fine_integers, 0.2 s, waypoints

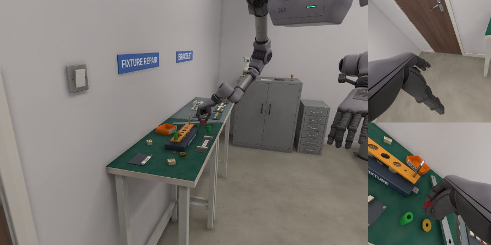R 188 -425 58, 4 -6 -100, 57 -82 7, 7, tips 15 34 124, 21 57 125, 5 56 126, -12 43 55, -28 40 51. L 381 348 240, 0 0 -100, -100 0 0, 96, tips 15 12 123, 26 -105 124, 5 -106 125, -16 -106 122, -40 -102 103. Base. Camera 1115 560 476, -59 -75 -30, -78 62 1
18849,-42519,5802,29368,9198,261,727,1522,3437,12409,2133,5722,12527,500,5605,12553,-1178,4281,5545,-2776,4027,5109,38145,34763,24039,22211,-22215,-4,9600,1501,1197,12309,2592,-10542,12444,500,-10618,12530,-1611,-10633,12168,-3972,-10202,10319,0,0,0

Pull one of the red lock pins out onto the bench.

16038,-42204,5902,29369,9199,275,0,1718,5282,11774,2033,4706,12195,500,4691,12128,-1155,4208,5602,-2742,3985,5124,38120,34771,24033,22212,-22217,-11,9600,1500,1195,12310,2592,-10540,12445,500,-10617,12531,-1612,-10633,12168,-3972,-10201,10319,4,0,2
